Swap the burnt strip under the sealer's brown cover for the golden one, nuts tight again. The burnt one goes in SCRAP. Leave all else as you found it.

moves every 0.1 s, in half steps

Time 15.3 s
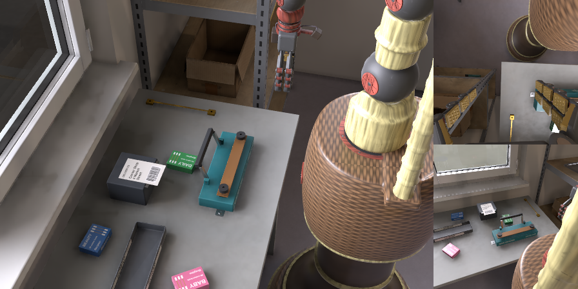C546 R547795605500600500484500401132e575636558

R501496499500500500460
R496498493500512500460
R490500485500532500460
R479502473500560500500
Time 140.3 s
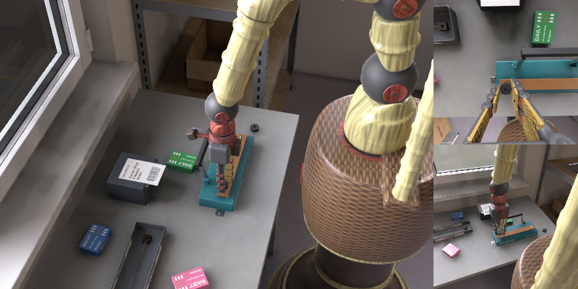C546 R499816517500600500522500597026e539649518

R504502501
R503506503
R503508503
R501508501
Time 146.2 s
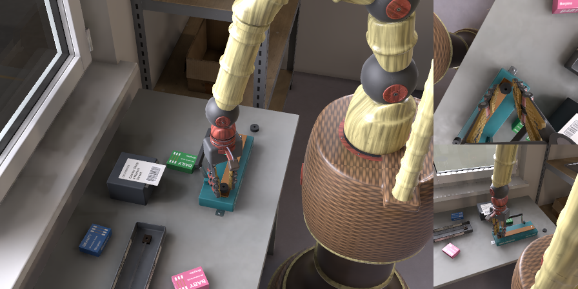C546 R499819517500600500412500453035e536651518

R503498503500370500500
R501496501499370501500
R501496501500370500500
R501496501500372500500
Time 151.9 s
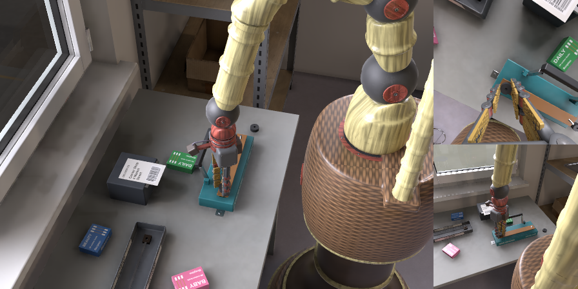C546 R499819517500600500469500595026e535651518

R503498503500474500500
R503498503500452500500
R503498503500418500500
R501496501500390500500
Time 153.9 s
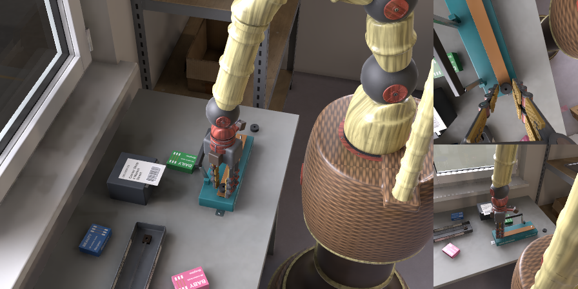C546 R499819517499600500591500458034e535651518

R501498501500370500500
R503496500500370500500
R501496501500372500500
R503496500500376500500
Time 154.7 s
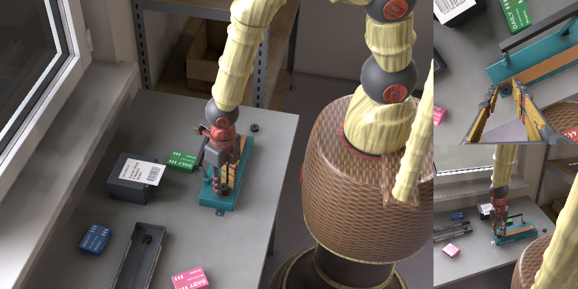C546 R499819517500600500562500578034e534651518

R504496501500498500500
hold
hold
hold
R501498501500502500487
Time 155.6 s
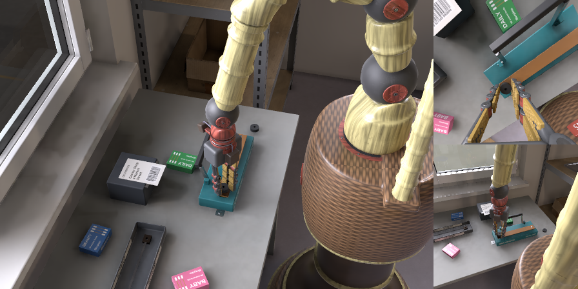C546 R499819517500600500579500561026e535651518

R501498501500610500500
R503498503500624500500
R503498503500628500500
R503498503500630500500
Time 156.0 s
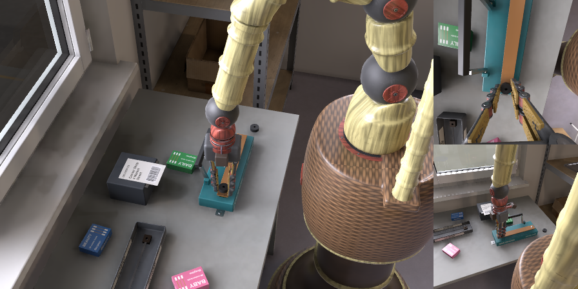C546 R499819517500600500598500481026e534651518

R503498503500630500500
R503498503500630500500
R503498503500628500500
R501498501500628500500
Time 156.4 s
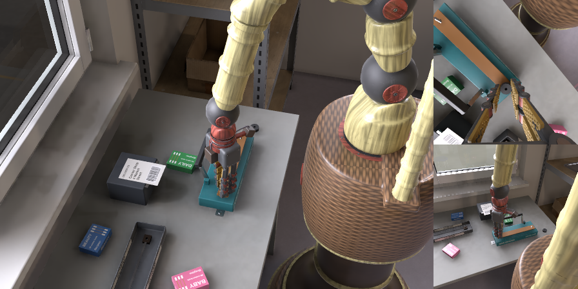C546 R499819517500600500547500412026e534651518

R501498501501628499500
R501498501501630499500
R501498501500630500500
R503498500501630501500
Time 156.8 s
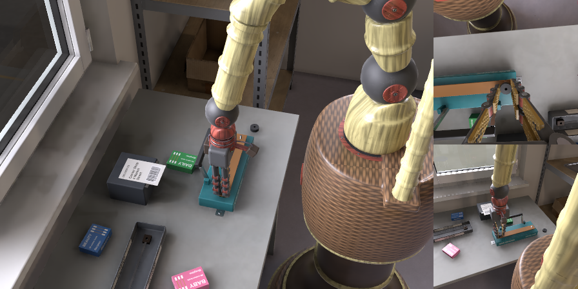C546 R499819517500600500461500408026e534651518

R503498500501628501500
R501498501500628500500
R501498501500628500500
R501498501500630500500
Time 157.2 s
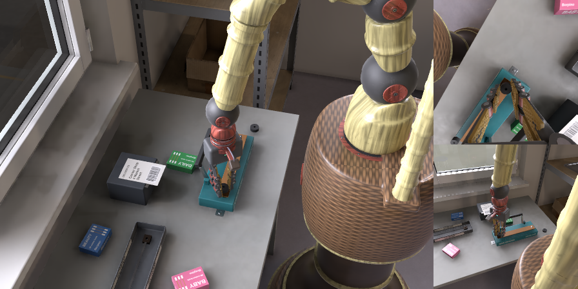C546 R499819517500600500404500472026e534651518

R501498501500630500500
R501498501500630500500
R501498501500628500500
R501498501500628500500
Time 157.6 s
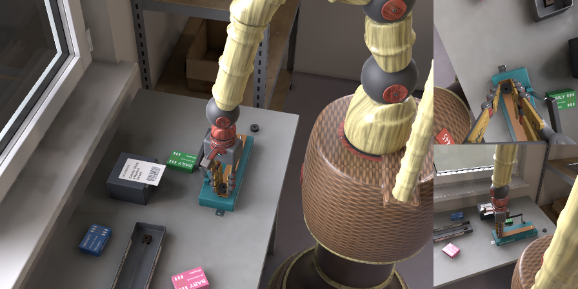C546 R499819517500600500418500557026e534651518

R501498501501624499500
R501498501501602499500
R501498501500574500500
R501498501500540500500
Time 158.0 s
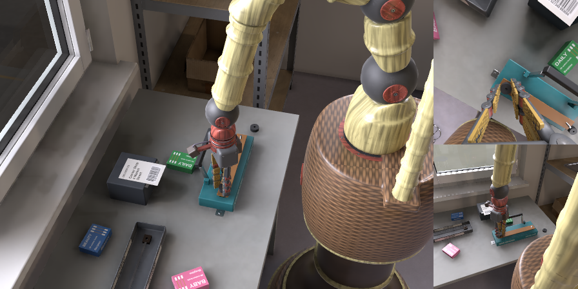C546 R499819517500600500468500595026e533650518

hold
hold
hold
R501498501501496501510
R501498501501490501509
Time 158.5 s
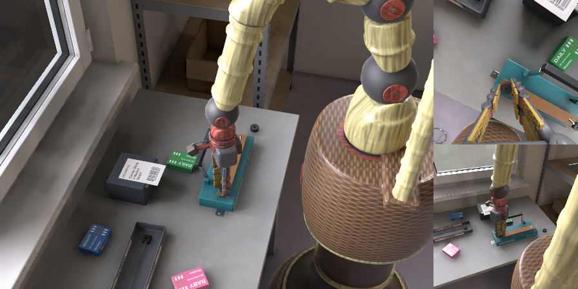C546 R499819517500600500470500595026e533650518

R501498501500474500500
R501496501500452500500
R501496501500418500500
R504496501499390501500
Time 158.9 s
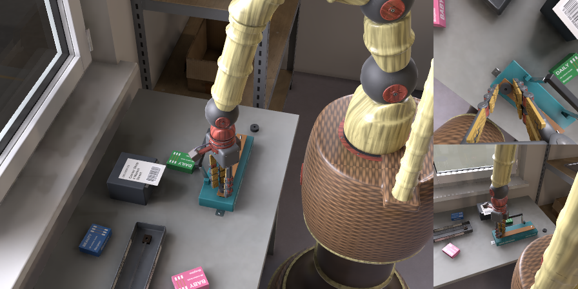C546 R499819517500600500441500581036e533650518

R504498501499374501500
R503498503500372500500
R501498501500370500500
R501496501500370500500
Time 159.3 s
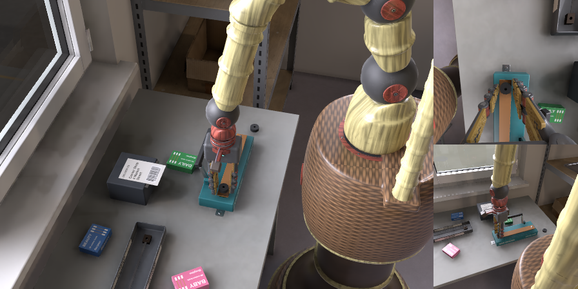C546 R499819517500600500400500507035e533651518

R503496503500372500500
R503496503500372500500
R503498503499372499500
R501498501499370499500
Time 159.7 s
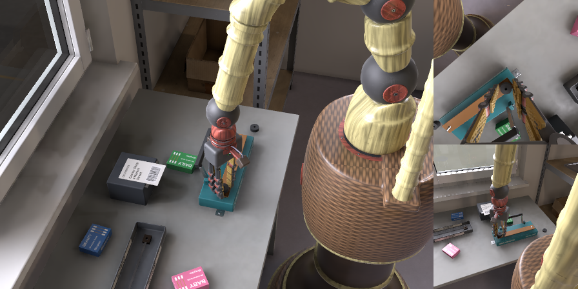C546 R499819517500600500432500427035e533650518

R501498501500372500500
R501496501499372501500
R501496501499372501500
R501496501500370500500
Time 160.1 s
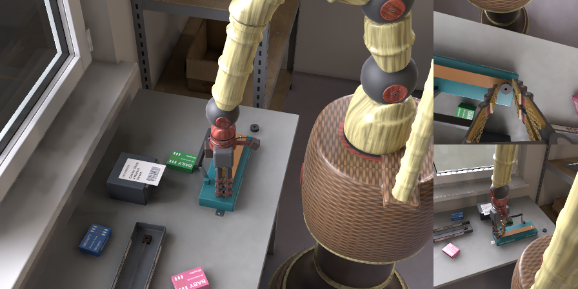C546 R499819517500600500513500401035e533650518

R501498501500370500500
R501498501500370500500
R501498501500372500500
R501496501500372500500
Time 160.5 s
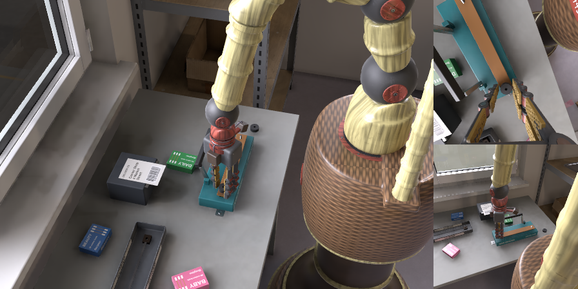C546 R499819517500600500586500448035e533651518

R503496500500372500500
R503498500499370501500
R503498500499370501500
R501496501500376500500
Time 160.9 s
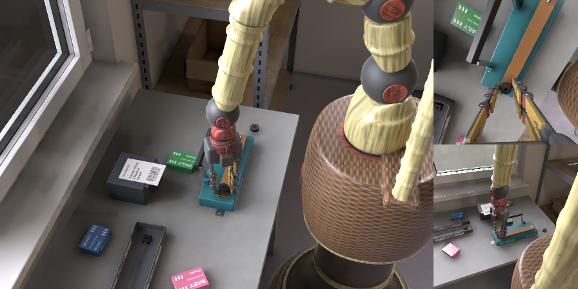C546 R499819517500600500594500534035e533650518

R501496501500400500500
R501496501500428500500
R501498501500460500500
hold
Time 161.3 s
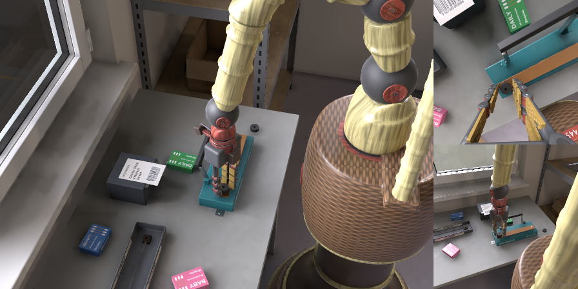C546 R499819517500600500563500578035e533650518

hold
hold
R504496501500504500486
R504496501500510500500
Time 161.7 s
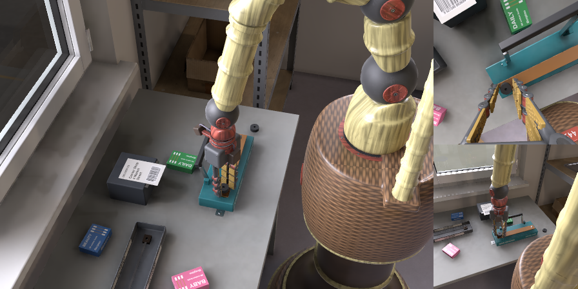C546 R499819517500600500563500577035e533650518

R501496501500526500500
R501498501499548501500
R501498501500582500500
R503498503500610500500
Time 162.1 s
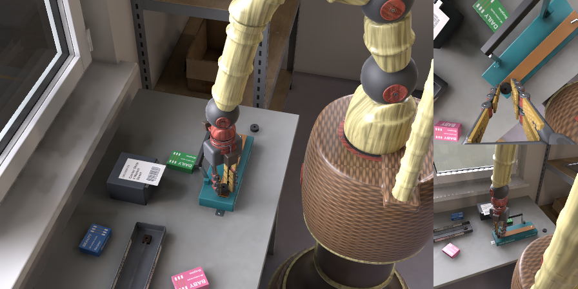C546 R499819517500600500589500545026e533650518

R501496501500626500500
R501496501500630500500
R501496501500630500500
R501496501500628500500
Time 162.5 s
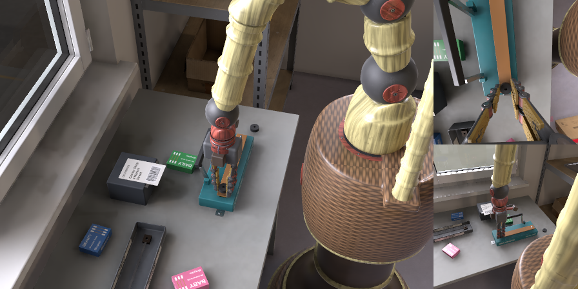C546 R499819517500600500591500459025e533651518

R501496501500628500500
R501496501500628500500
R503496503500630500500
R503496503501630499500
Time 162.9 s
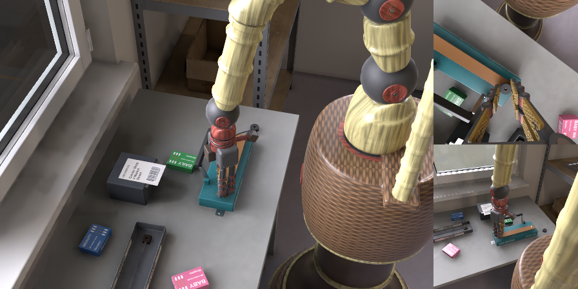C546 R499819517500600500526500404025e533650518

R503496503501630499500
R503496503500628500500
R503496503500628500500
R503496503500628500500
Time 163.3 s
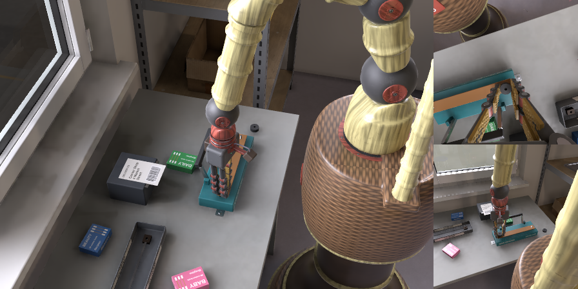C546 R499819517500600500442500419025e533650518

R503496503501630499500
R504496501501630499500
R504496501501630499500
R503496500501628499500
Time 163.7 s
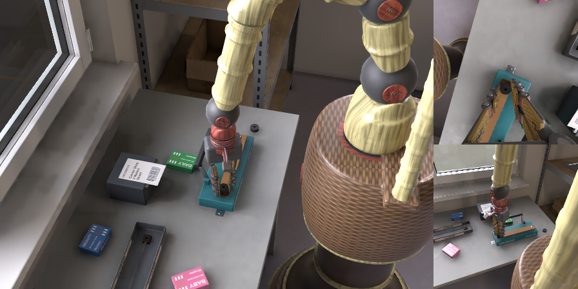C546 R499819517500600499400500494025e532650518

R503496500501628499500
R503496500501628499500
R503496500501630499500
R503496500500624500500
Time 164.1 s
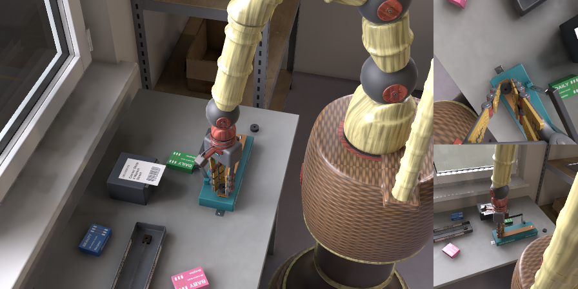C546 R499819517500600500432500574025e532650518

R503496500500602500500
R503496500500574500500
R503496500500540500500
hold
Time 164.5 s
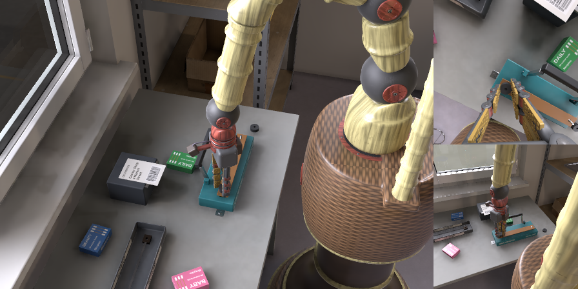C546 R499819517500600500470500596025e532650518

hold
hold
R503496500500496500510
R503496500500490500509
R503496500500474500500
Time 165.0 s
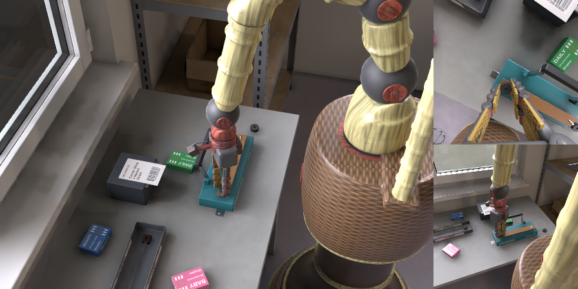C546 R499819517500600500468500595025e532650518

R503496500500450500500
R501496501500416500500
R500496503499390499500
R501498504499376499500
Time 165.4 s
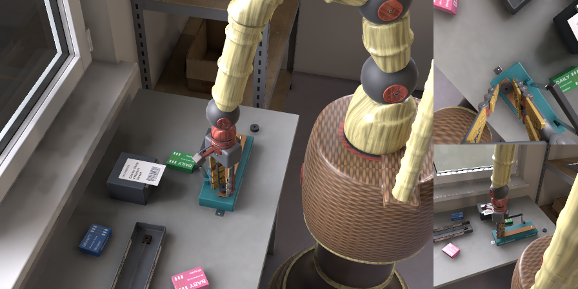C546 R499819517500600500426500567035e532650518

R503498503499372501500
R504498501499370501500
R501496501500370500500
R501496501500372500500
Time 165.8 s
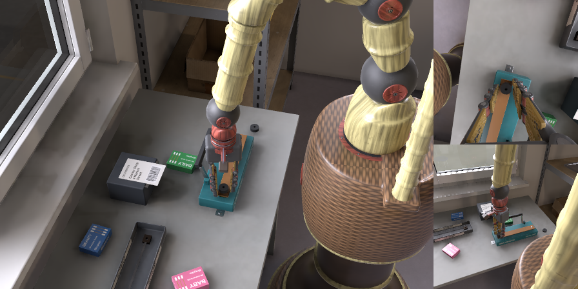C546 R500819517500600500401500485035e532650518

R501496501500372500500
R503498503500372500500
R501498501500370500500
R501498501499370499500
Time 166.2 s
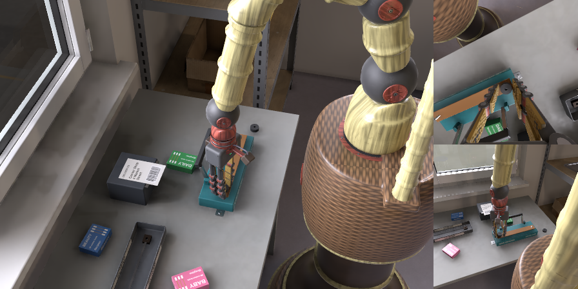C546 R499819517500600500449500414035e532650518

R501496501499372499500
R501496501499372501500
R501496501499372501500
R501498501500370500500
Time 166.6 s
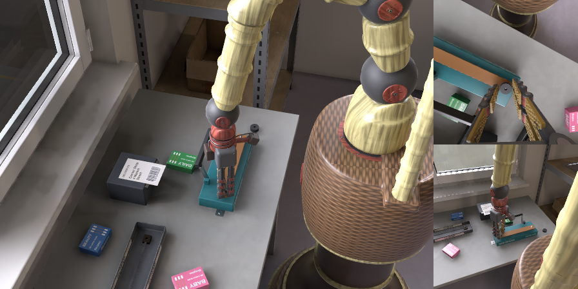C546 R499819517500600500535500406035e532650518

R501498501500370500500
R501498501500372500500
R501496501499372501500
R501496501499372501500
